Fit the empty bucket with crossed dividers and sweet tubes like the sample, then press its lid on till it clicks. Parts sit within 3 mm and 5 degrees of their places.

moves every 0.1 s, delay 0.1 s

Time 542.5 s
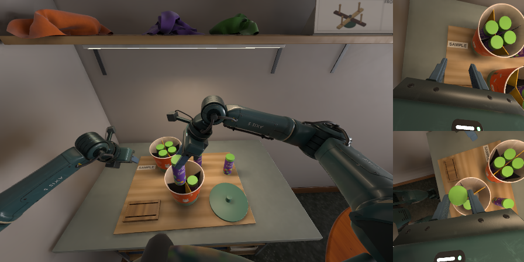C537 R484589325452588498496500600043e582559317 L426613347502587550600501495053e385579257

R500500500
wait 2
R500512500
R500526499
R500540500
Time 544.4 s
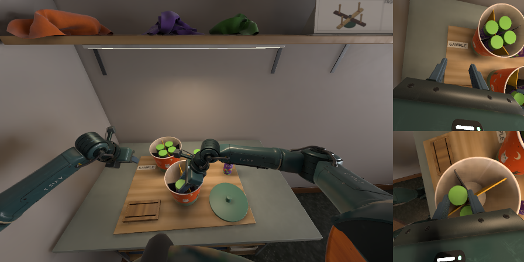C537 R484626325452588498496500600043e583575310 L426613347502587550600501495056e385579257

hold
hold
R500498500 L502500501
R502487501 L511500504500501500500
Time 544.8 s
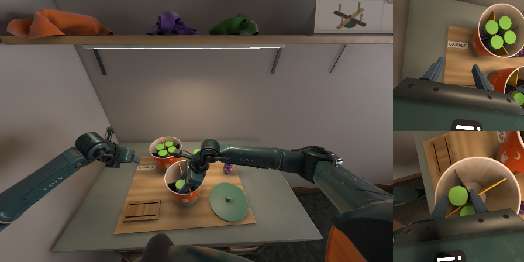C537 R484626325452588497496501600052e583575310 L426613347502587550600501495068e385579258

R505476504500501500500 L522501508500503500500
R513474509498506498500 L534502512500505500500
R521479514497511495500 L544502514501506500500
R528486518496514493500 L547501516501506500500
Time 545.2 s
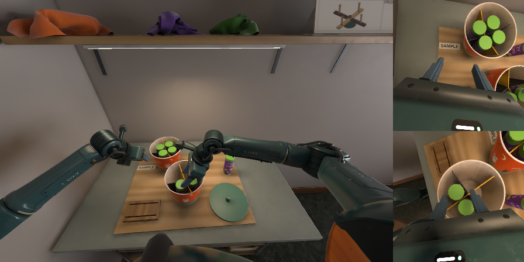C537 R489616329455589500505503600052e586570311 L440614352505587550599501488068e393581266

R533492521496516492500 L547501516501506500500
R535498523496516491500e513486498 L547502516501507500500
R536500524496516491500 L547502516501507500500
R537501524496517491500 L548502516500506499500
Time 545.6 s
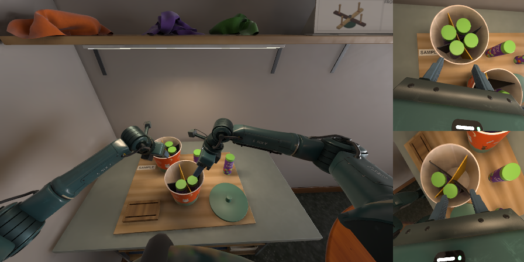C537 R504614338467594503529506596052e592565310 L460615359510586550598501479068e406582276

R537501523496517492500 L548502516500506500500
R537502523496516492500 L547501516501506500500
R537502523496517491500 L547501516501506499500
R536501523496517491500 L546501516501507499500
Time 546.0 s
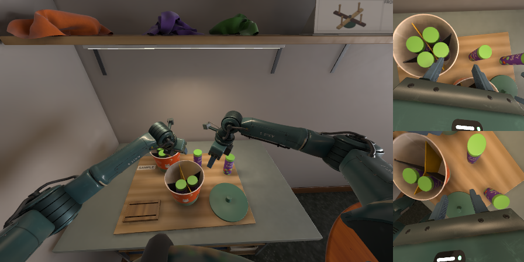C537 R520615348480598504553507585052e595562309 L481616366515586549595501470068e423579285

R537500522496517491500 L545502515501507500500
R537501522496516491500 L537501512501505500500
R535501521496516492500 L528501509501503500500
R530500519497514493500 L515503505501502500500
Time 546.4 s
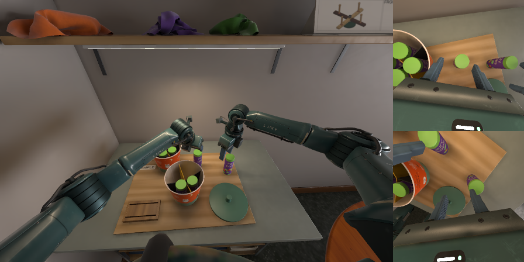C537 R535615358494600501573504569052e596560309 L497616372518585549593501463068e437576289

R524501515498511494500 L505505502
R514503508499506496500 L499506500
R504505503
R501505501
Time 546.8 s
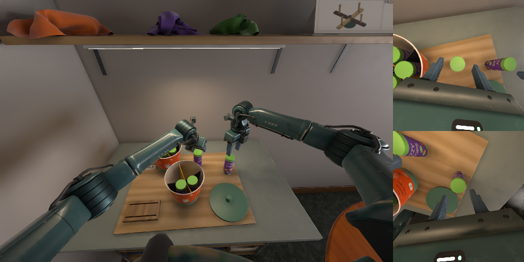C537 R542616362500600499580501561052e595559309 L498618372519585549592502462068e439576289

R500503500500500500500 L500500500
hold
hold
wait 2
L501511503
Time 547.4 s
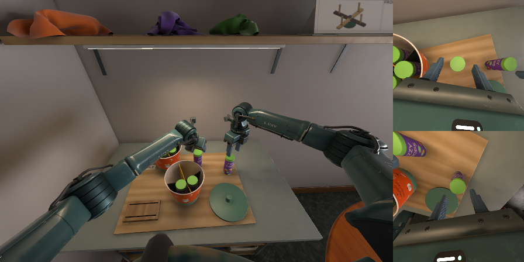C537 R542617362500600499580501560052e595559309 L498618372519585549592501462068e439576289

L502522505500500499500
L502525504
L501522502
L500513501
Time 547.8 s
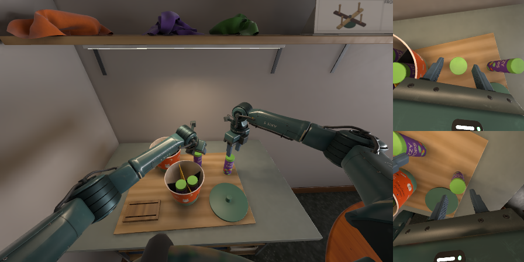C537 R542617362500600499580501561052e595559309 L499626374520585549592501462068e441578288

L500505500
hold
hold
L500500500500500500472
hold
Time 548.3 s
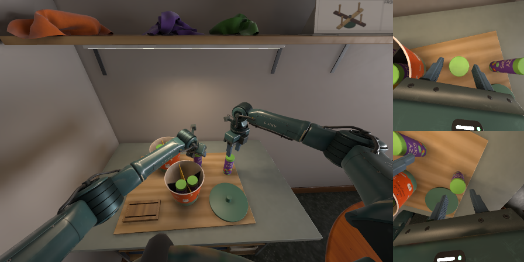C537 R542617362500600499580501561052e595559309 L499629374519585549592501462068e442579288

hold
hold
hold
hold
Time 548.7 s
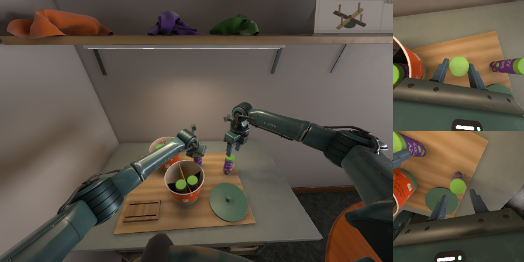C537 R542617362500600499580501561052e595559309 L499629374519585549592501462044e442579288

L500497500
L500486500500499500496
L500473500500498500500
L499460500500496500500
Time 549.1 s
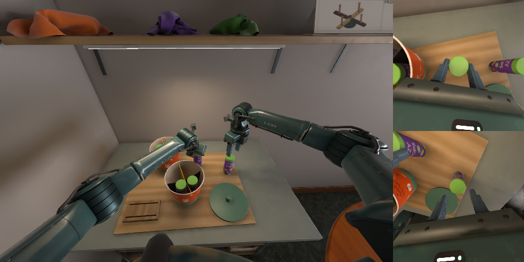C537 R542617362500600499580501561052e595559309 L499627374519585549593501462043e442578288

L497450499500493500500e497486507
L494447495500490500500e495485507
R500500500 L492449488500489500500
L486454480500489500500
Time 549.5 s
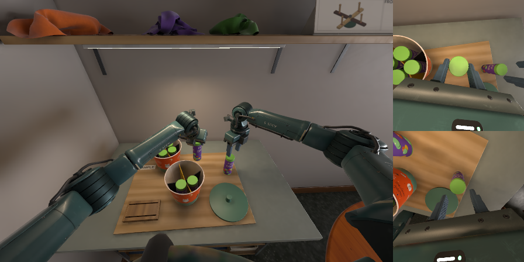C537 R542617362500600499580501561052e595559309 L497604372513585551597501474043e438570292

L480461471499489500500
L475471464499488500500
L473481458500488501500e467496495
L471492455500490501500e460491494
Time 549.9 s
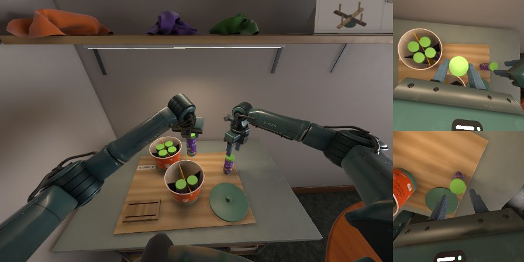C537 R542617362500600499580501561052e595559309 L489588359505585553600500490043e426568291

L471499455499491500500e459489492
L475503462499493500500e466491491
L482504471499495500500e476491493
L490506484e486492496
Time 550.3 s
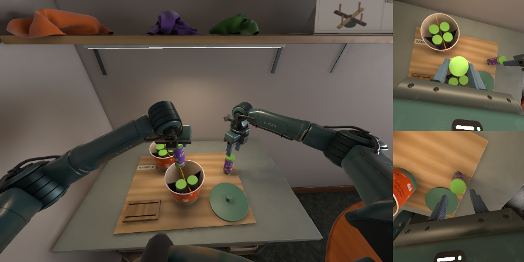C537 R542617362500600499580501561052e595559310 L478587342498585553600501502043e412564287

L497508494499499500500e494493499
L500506499
L500503500
hold
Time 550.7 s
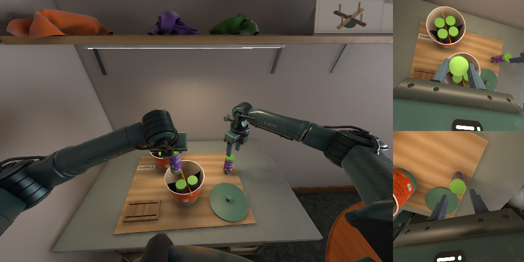C537 R542617362500600499580501561052e595559309 L476590339497585552600501504043e410563287

hold
R498512502500500500516 L500513500
R496523504 L500527500
R496527504 L500540500
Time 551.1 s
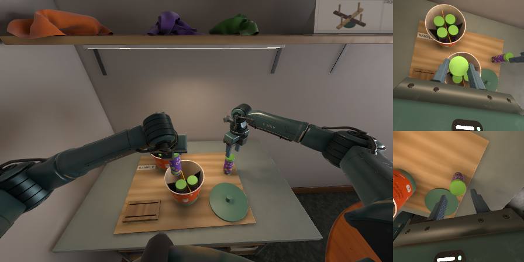C537 R541622363500600499580501561065e594561310 L476595339497585552600501504043e409566286

R498523503 L501547500
R500514500 L502549499
R500504500 L502545498
L502538498
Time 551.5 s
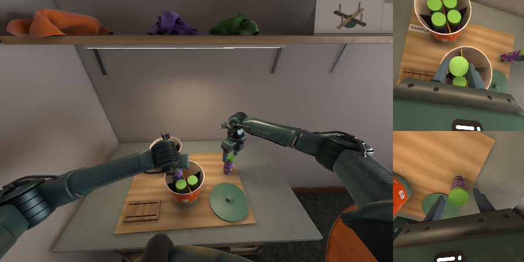C537 R541628364500600499580501561068e592564310 L477616339497585552600501504043e409575282

L501532499
L500523500
L500515499
hold
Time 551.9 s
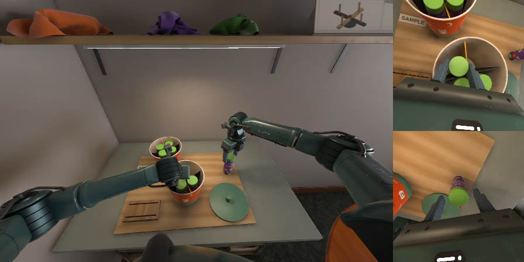C537 R541628364500600499580501561068e592564310 L477627338497585553600501504043e410580279

L500502500
hold
hold
L500500500500500500510
L500500500500500500509
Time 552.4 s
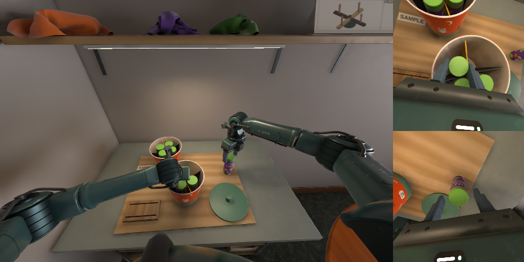C537 R541628364500600499580501561068e592564310 L477627338497585552600501504045e410580279

hold
hold
L500498500
L500487500
L500475500
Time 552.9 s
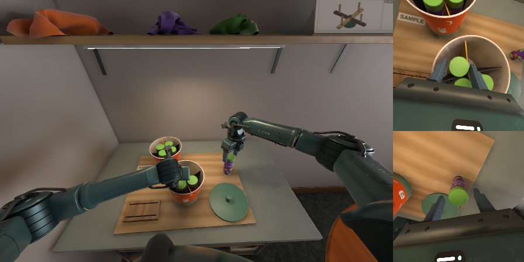C537 R541628364500600499580501561068e592564310 L477626338497585552600501504052e410579280

L503469499500504500500
L506471498499509500500
L511482497499517501500
L514493495498524501500
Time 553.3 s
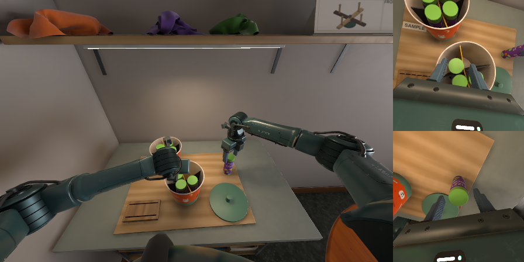C537 R541628364500600499580501561068e592564310 L479614338502585552600501495052e408574282

L516498493498527501500
L517500493499527500500
L518500492499528500500
L516500492498528500500
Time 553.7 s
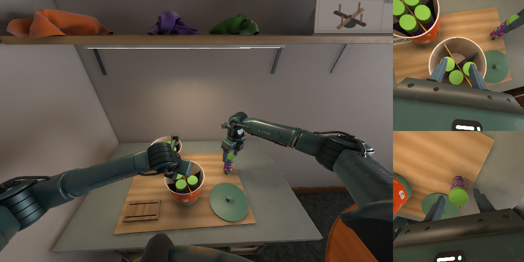C537 R541628364500600499580501561068e592564310 L486613335521587545590501456052e406571282

L515501493498528500500
L514504493499526501500
L510514495499517501500
L505524497499507500500
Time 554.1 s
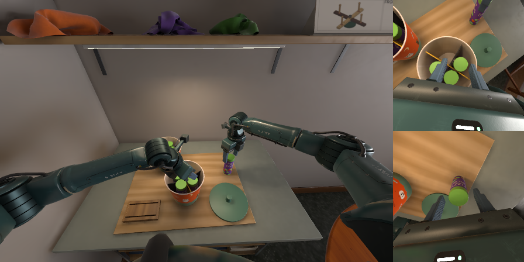C537 R541628364500600499580501561068e592564310 L493614332535588532567501425052e406570282

L502527498
L500522499e501507497
L500515500
L500510500
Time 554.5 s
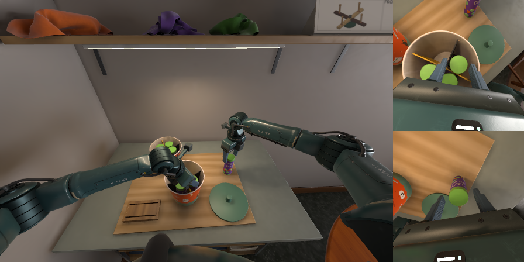C537 R541628364500600499580501561068e592564310 L493625331536588530564500423052e407574281

L500506500
hold
L500500500
hold
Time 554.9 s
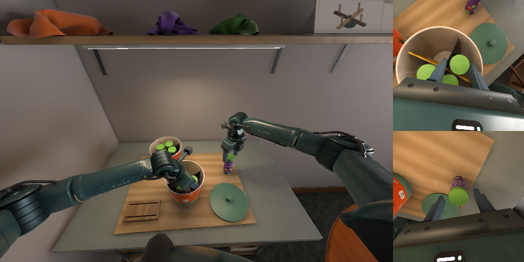C537 R541628364500600499580501561068e592564310 L493627331536588530564500423052e407575280

hold
L500500500500501500488
hold
hold
hold
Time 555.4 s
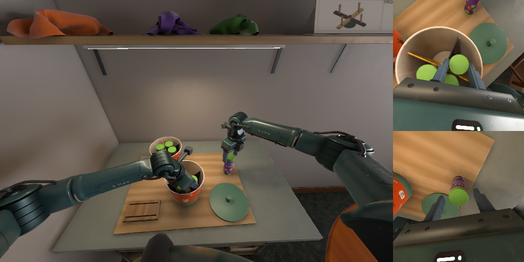C537 R541628364500600499580501561068e592564310 L493627331537588530564500423043e407575281

hold
L500498501500500500496
L500497501
L500498502
L500500501
L500502501
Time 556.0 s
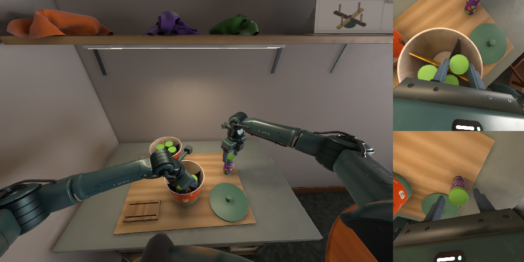C537 R541628364500600499580501561068e592564310 L493626332536588530564500423043e407574281

L500502500
hold
hold
hold
L500500500
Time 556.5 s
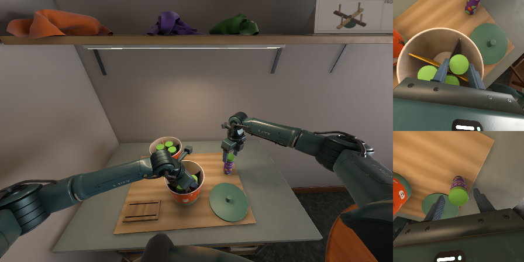C537 R541628364500600499580501561068e592564310 L493627332537588530564500423043e407575281

R500500500500500499472 L500500500500500500510
L500500500500500500509
hold
hold
hold
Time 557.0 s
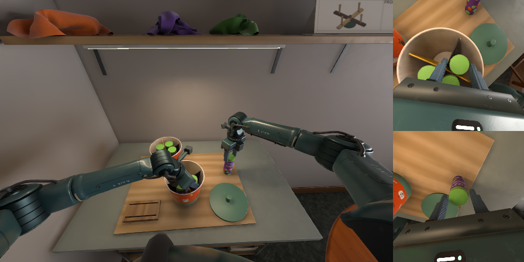C537 R541628364500600499580500561044e592564310 L493627332537588530564500423052e407575281

hold
R500492500500499500500 L500494500
R500479500500499500496 L500483500
R499464500500497500500 L494474503501498500500
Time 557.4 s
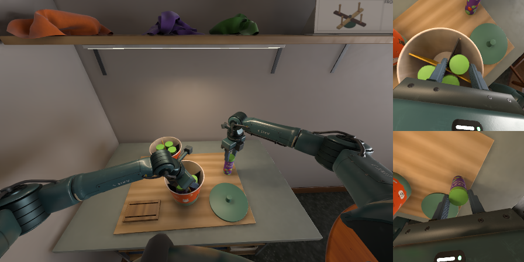C537 R541627364501600499579500561043e592563310 L493626332537588530564500423052e407574281

R498453499500493500500 L486471508501495500500
R495447498500490500500 L475476514500491500500
R489445496500488500500 L464486520500486500500
R480451492500487500500 L457495523501484499500
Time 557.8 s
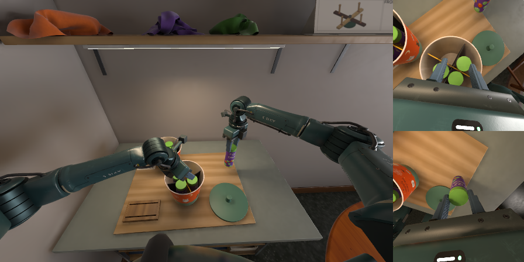C537 R540606363500600500572500570043e593554312 L485614336533588534571500430052e401568280

R470457488500487500500 L454497525501483499500
R462467484500487500500 L454498525501483500500
R456477482500487500500e475489513 L454498525501483500500
R451487480499488500500e471492513 L453498524502483500500
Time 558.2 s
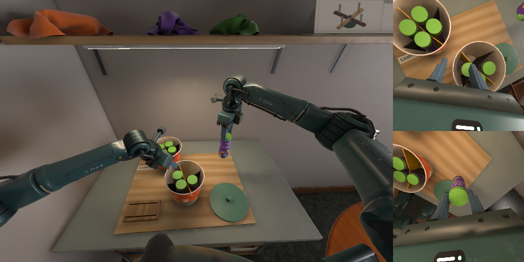C537 R526589358500600500557500582043e585549317 L466613347524587543587501450052e394567275

R449494479500489500500e467492513 L453497524502483500500
R448500478500490500500e467491511 L454497524501483499500
R448502479500490500500e463493510 L455497524501483499500
R454503481500492500500e464496508 L461498521501485500500
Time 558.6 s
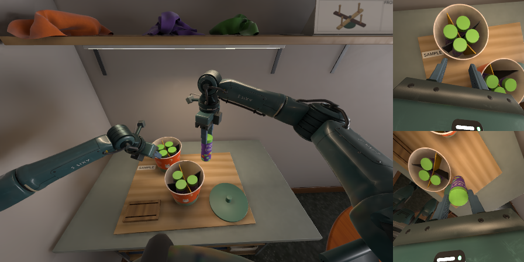C537 R507587350501600500544500590043e574546321 L448612356515586549596501471052e391566272

R463502485500493501500 L469498516501489500500
R476503490500496501500 L480500510501493500500
R490504495 L492503504
R498506499 L499506501
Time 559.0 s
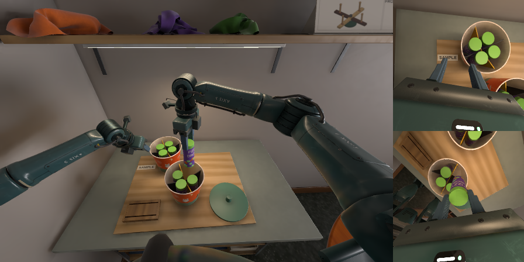C537 R490588343501600500535500594043e561545323 L433611363506585552599500488052e389565272

R501504501 L501505500
R500502501500499500500
hold
hold
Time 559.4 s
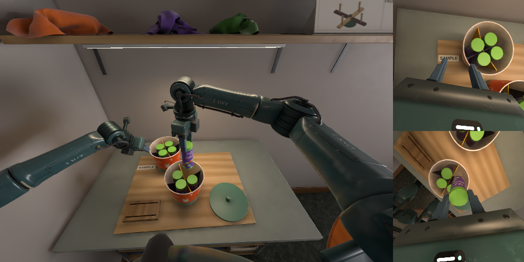C537 R490589343501600500534500594043e561546323 L433612363506585552599500488052e390566272

hold
R501512500500501500500
R501526500
R501540499
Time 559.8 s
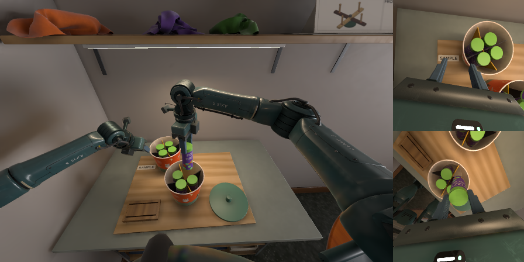C537 R490595343501600500535500594043e561548323 L434612363506585552599501488052e390566272

R499547499
R499549498
R499545497
R500539498
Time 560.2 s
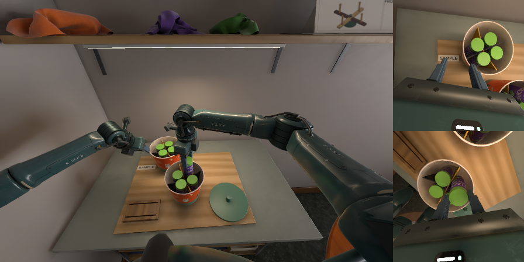C537 R490615342501600500535500594043e562558322 L434613363506585552599501488052e390566271

R500531499
R500522500500501501500
R500515500
R500507500500500500500
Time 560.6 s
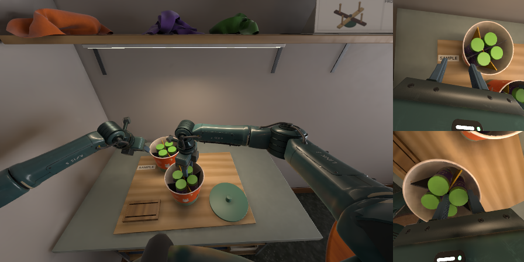C537 R490625342500600500535500594043e561562321 L434613363506585552599501488052e390566272

R500502500
hold
hold
R500500500500500500510
hold
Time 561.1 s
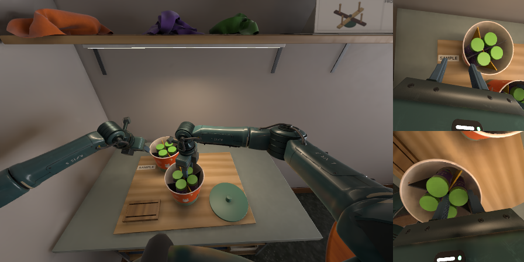C537 R490626342500600500535500594043e561563321 L434612363506585552599501488052e390566272

hold
R500500500
R500493500
R501481500
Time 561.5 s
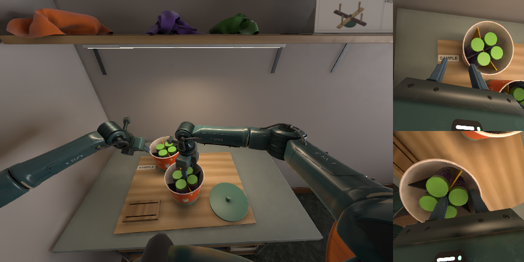C537 R490626342500600500535500594053e561563321 L434612363506585552599501488052e390566272

R507473497501502501500
R517472492502505502500
R529479488503509504500
R540489483504513505500
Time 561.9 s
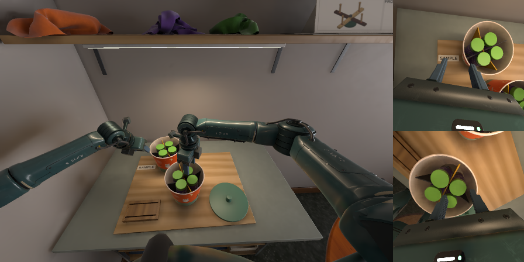C537 R495615339498600502540499592053e572558320 L434613363506585552599500488052e390566272

R547497480504515506500
R547500480505514506500
R547502480505514506500
R545505480505515506500
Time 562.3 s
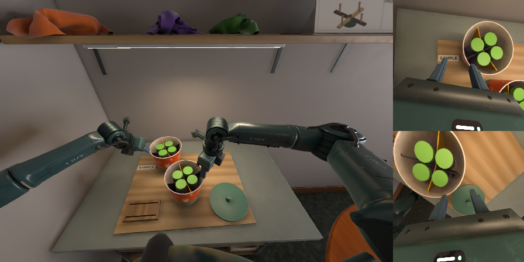C537 R515614331490599511558497581053e597558309 L434612363506585552599500488052e390566271

R542511483505516506500
R536518486505516506500
R528526489505516506500
R519534493505515506500
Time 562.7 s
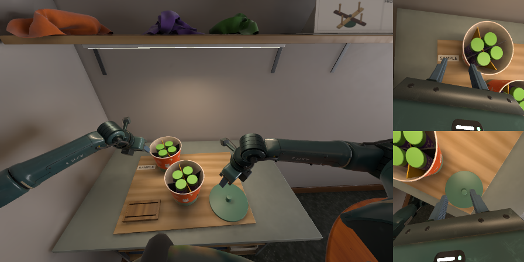C537 R530618324485597520574498567053e611558296 L434612363506585552599500488052e390566272

R512536496505514506500
R505531499504511505500
R502524500502507503500
R500515500
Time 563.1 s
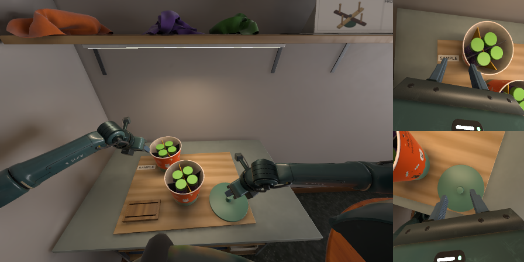C537 R536633322482593531587501549053e616562288 L434612363506585552599500488052e390566272

R500508500
hold
R500501500
hold
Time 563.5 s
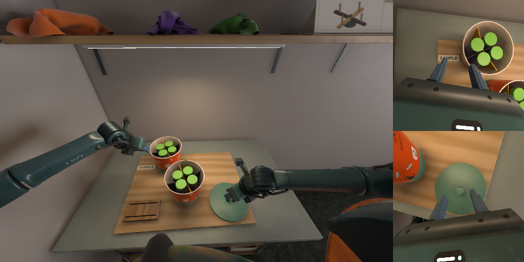C537 R536637322482593531588501548053e616563288 L434612363506585552599501488052e390566272

hold
hold
R498510503501500500497e495502505
R497520505
R497524506
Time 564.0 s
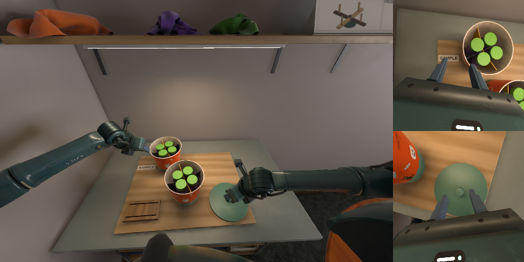C537 R535641323482593532588501548050e614565290 L434613363506585552599501488052e390566272

R498525504
R499523502
R500520501
R500512501
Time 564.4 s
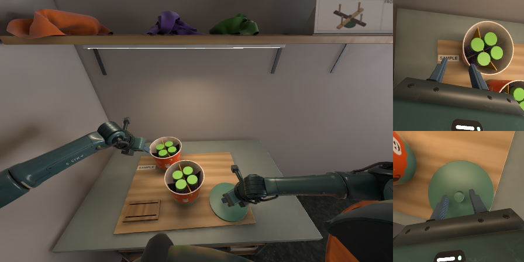C537 R535651325482593532588501548050e611570291 L434613363506585552599501488052e390566272

R500503500500499500500
hold
hold
R500500500500500500460
R500500500500500500460
